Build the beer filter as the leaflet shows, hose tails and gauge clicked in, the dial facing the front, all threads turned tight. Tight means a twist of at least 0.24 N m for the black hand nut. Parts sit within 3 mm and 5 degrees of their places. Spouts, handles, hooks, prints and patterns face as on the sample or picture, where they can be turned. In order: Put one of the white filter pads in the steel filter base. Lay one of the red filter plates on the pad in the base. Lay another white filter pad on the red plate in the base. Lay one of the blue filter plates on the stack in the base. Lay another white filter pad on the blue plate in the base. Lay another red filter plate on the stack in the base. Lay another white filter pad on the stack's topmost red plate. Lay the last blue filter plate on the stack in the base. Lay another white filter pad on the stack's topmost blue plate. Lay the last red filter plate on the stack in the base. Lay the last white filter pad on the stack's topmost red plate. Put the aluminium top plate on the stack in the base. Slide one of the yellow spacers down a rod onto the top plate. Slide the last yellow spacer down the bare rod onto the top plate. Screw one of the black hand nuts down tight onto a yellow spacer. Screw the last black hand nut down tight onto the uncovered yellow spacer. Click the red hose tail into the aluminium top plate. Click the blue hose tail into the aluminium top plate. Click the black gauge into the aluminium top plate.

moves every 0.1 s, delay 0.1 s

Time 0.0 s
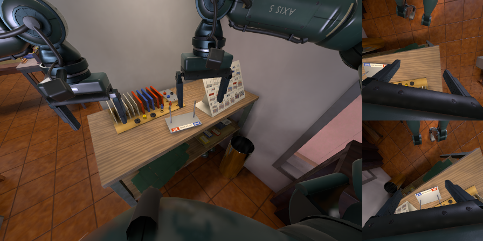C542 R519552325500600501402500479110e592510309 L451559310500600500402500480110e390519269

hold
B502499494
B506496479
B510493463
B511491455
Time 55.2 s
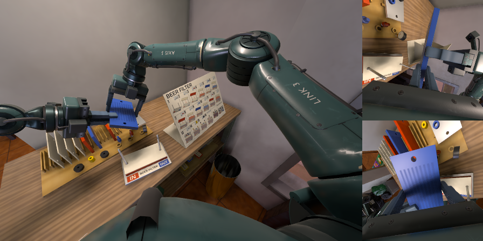C542 R448573340454586479579551535088e541520318 L449570329566548558546413520011e371541235

R500500499500500500492 L501500500500500500513
hold
hold
L500500499
L497498497
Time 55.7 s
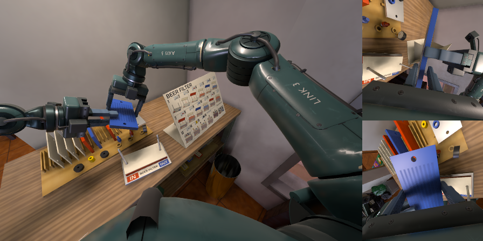C542 R448574340454586479579551535087e541520318 L450570329566548558546413520024e371541235

L492495494
R501499500501499500500 L483495490499499502492
R502500499502496500500 L473497487497498505500
R503502496503492499500 L465503488494497509500
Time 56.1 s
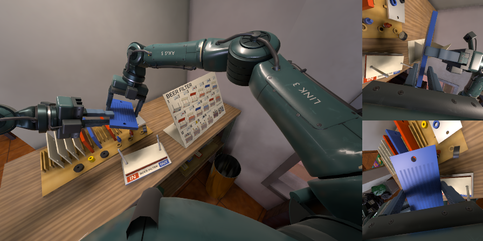C542 R448574340454586479578551536087e541520318 L446568327565549558546414521021e370541231

R506503495504487499500 L459512493491496512500
R506504492505484498500 L458518497490495514500
R507505491506482498500 L457521498490495516500
R506505491507481498500 L456522498489495516500
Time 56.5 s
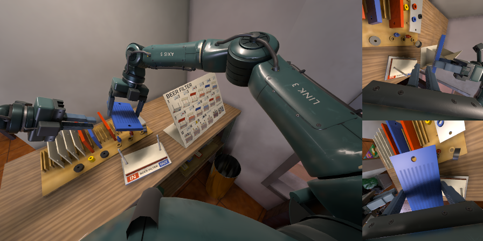C542 R450575338459588477572547551087e540521318 L430572324553565555558425533016e370540225

R507506491507481498500e498500499 L456521498489494516500e500495503
R507506492507481498500e497497498 L457521498489494516500
R507505492507481498500e497499499 L457520497490495516500
R507504492506481497500e497499498 L456520497490495516500
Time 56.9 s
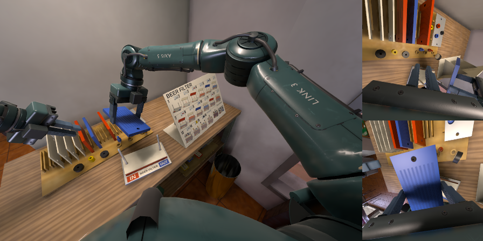C542 R453577334468592476556538573087e539520318 L412581323532582547570446547016e370539226

R507505492506482497500 L456519497489494516500
R507505492507482498500 L456519497489494516500
R507505492507481498500 L456519497489495516500
R507505493507481498500 L457518496490495515500
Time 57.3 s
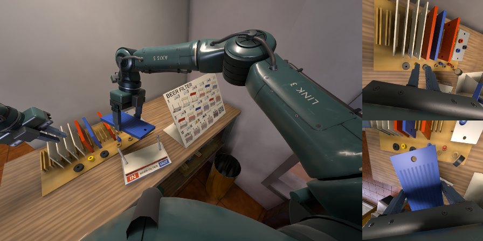C542 R456580331478595478535528589087e538520317 L394589322509593535575471559016e370538229

R507505492506481498500 L459517497490495515500
R507505492506482498500 L466514497492495513500
R507504493507482498500 L476510498495497509500
R507505493507481497500 L486505498497498505500
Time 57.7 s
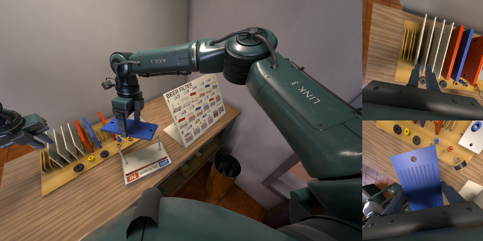C542 R459582328486598483510519598087e538519317 L377596321487597522574495567016e371539235

R506505493507481497500
R506505493506481498500 L499500500
R507505493506481498500
R507504493506482498500
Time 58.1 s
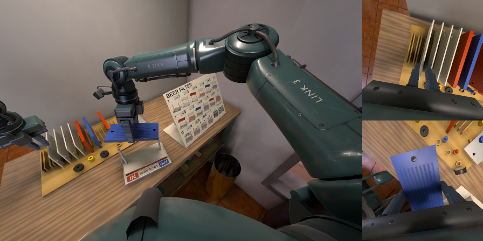C542 R461584325494599490483509598087e538518316 L373597320482597519573500568016e371539236

R506505493507483498500
R505507495506485498500e499495498
R504510496504488498500e498497498
R502510497502493499500 Le500497500
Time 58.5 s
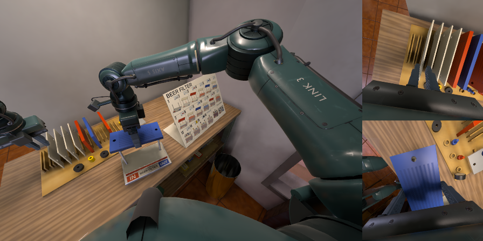C542 R464587322498600499459500591087e538516316 L373597320482597519573500568016e371539236

R500508498
R500505500
R501503500500500500500
hold
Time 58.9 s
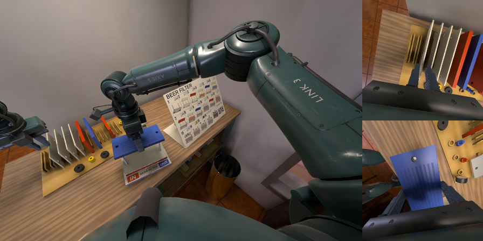C542 R464592322499600501454499589087e537517316 L373598320483597519573500568016e371539236

R500499500
hold
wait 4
R500500500 L501503500
R500501500 L501507500500501500500
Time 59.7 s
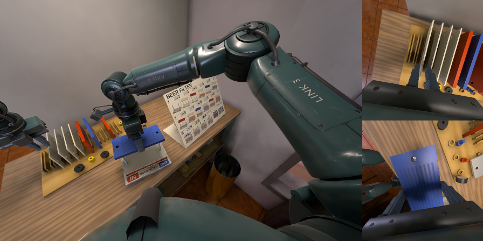C542 R465592322499600501454499589087e537517316 L373598320483597519573500568016e371539236

R499503499 L501514500
R499506499500501499500 L501518499500501501500
R499511500 L501520499500501501500
R500517500 L501517500500501500500
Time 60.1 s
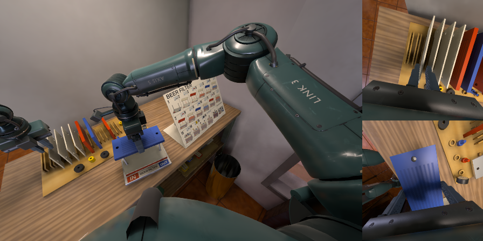C542 R464593321500600501454499589087e537518316 L374603320482597519574500567016e371540236

R501525500 L500512500
R501531500 L501507500500500500484
R500534500 L501504500
R500535500
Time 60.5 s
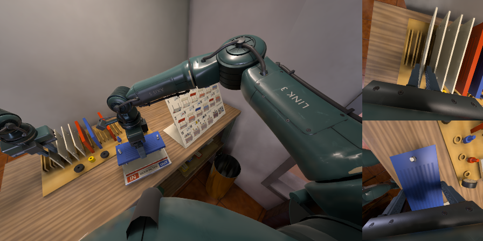C542 R464603322500600501454500589087e535523317 L374609320482597519574501567013e371542237

R500531500
R500525500
R500514500
R500507500500500500516 L500499500
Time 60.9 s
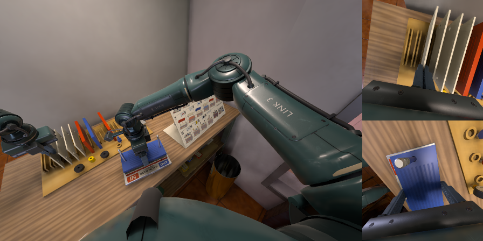C542 R464616322500600501454500589087e533531318 L374609320482597519574501567003e371542237

L500496500
L500491500
L500483500
R500498499 L500475500
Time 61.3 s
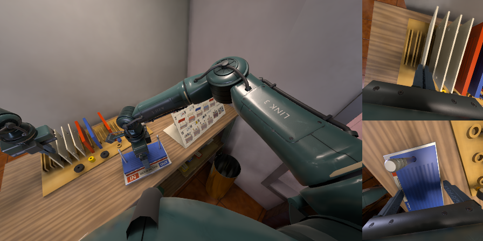C542 R464618322500600501454500589103e532532318 L374607320482597519574501567003e371541237

R500492499 L500468500
R500483500 L500463500
R500471501499502501500 L503463500501500499500
R499464503498505501500 L506466501501501498500e501490499
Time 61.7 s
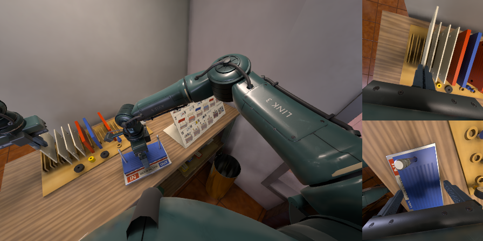C542 R464615321500600501454500589103e533530318 L374595320482597519574500567003e371539235

R499467505497511501500e507485499 L513473502502502495500e501491497
R498476506495515501500e505490499 L519480503504502493500
R496481508494518502500 L526488504506502491500
R496485507493519502500 L531494504507503490500
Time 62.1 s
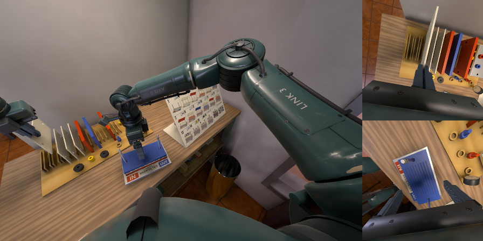C542 R464601323498600496467503594103e536523318 L379582321489597523576493565003e371535234

R496484508493519503500 L534495505507504489500
R497484508493519503500 L534495505507504489500
R497484508493519502500 L534495505508504488500
R496484508494519502500 L533496504508504488500
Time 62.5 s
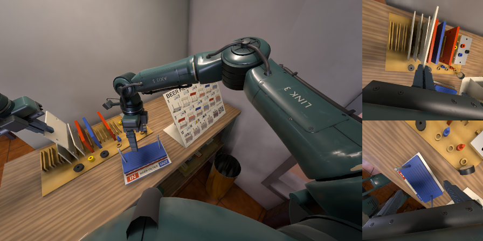C542 R462594326492599487494512599103e538523318 L393580323504594533576476560003e371536232

R495484508494518502500 L533495504507504489500
R496483508494518503500 L534495505507504489500
R496483509493519503500 L534494505508503488500
R496483509493519502500 L534494504508503488500
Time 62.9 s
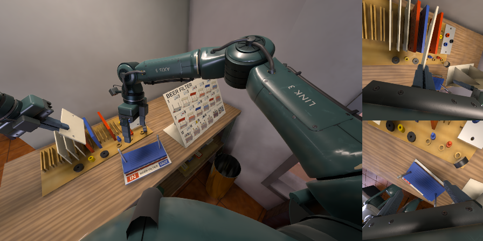C542 R460588330484597481519521596103e540522319 L407578324522588542574457552003e371537231

R496484509493519502500 L534494504507504489500
R496484508494519502500 L534494504507504489500
R496484509494519502500 L534494504508504489500e500501499
R496483509494519502500 L533494504508504488500e500500500
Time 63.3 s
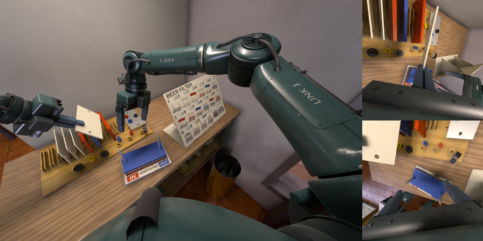C542 R459581333475594477544532584103e542521319 L421575326538579549568441543003e370539230

R496483509493519503500 L533493504508504488500
R496484509493518503500 L533494504507504489500
R496484510493519502500 L534493504507504489500
R495483509494519502500 L532493503507504489500
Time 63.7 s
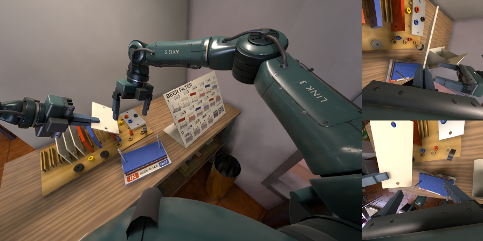C542 R457574337466591476563541566103e544519319 L435573328553565554559426532003e371539231

R495483509494519502500 L529494502507503490500
R496485509494517502500 L524495502506502491500
R498489508495513502500 L516497502504502494500
R498493505497508502500 L509498501502501497500
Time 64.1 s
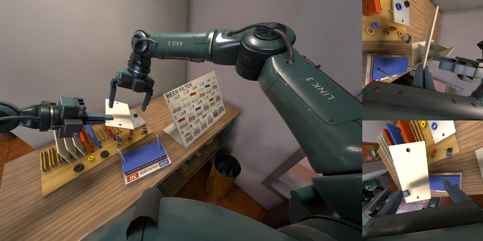C542 R455567341457588479577548543103e546517318 L447570329563552557548416523003e371541234

R499496502 L504499501501501499500
R499498500500501500500 L502499500
hold
hold
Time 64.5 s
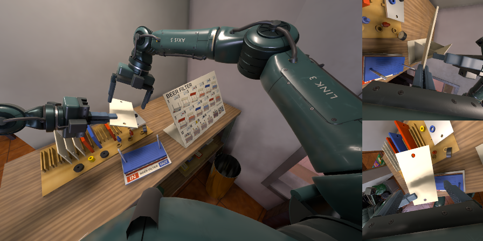C542 R455565342454586479579550535103e547517318 L449570329566549557546414520003e371542235

R500500500500500500500 L500500500
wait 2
R498503500
R494506500e494500498
R490511499
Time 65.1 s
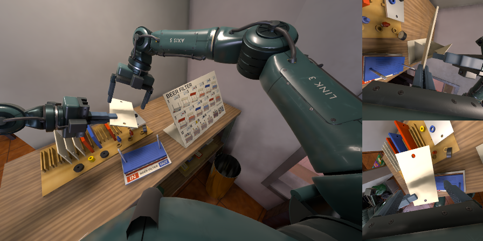C542 R454566342454586479579550535103e546517318 L450569329566549557546414520003e371542235

R487514498500501501500
R488516498
R491513499
R494509499
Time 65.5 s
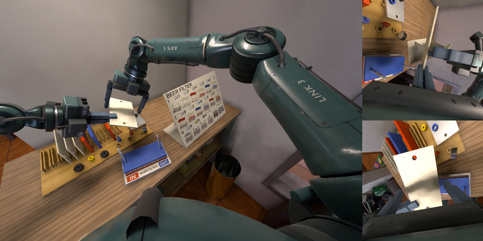C542 R450571342453586480579551535103e542519318 L450569329566549557546414520003e371542235

R497505499
hold
hold
R500500500500500500477
hold
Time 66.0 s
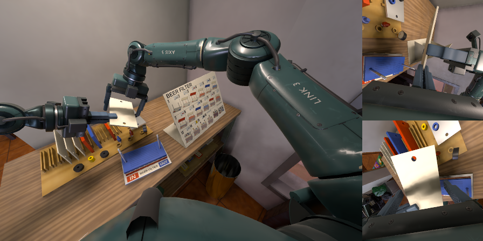C542 R448573341453586480579551535103e541520318 L450569329566549557546414520003e371542235

hold
hold
hold
hold
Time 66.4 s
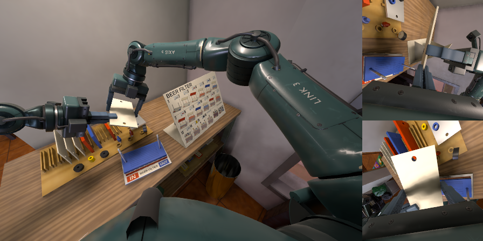C542 R448573341453586480579551535087e541520318 L450569329566549557546414520003e371542235

R500500500500500500492 L500500500500500499522
hold
hold
hold
hold
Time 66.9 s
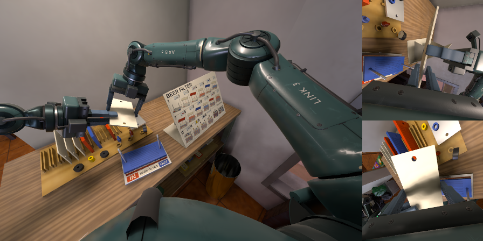C542 R448573341453586480579551535087e541520318 L450569329566548557546413520021e371542235

hold
L500500499
L496497496
R501500500500499500500 L489494492500500501500
R501500498501497500500 L479495490498499504500
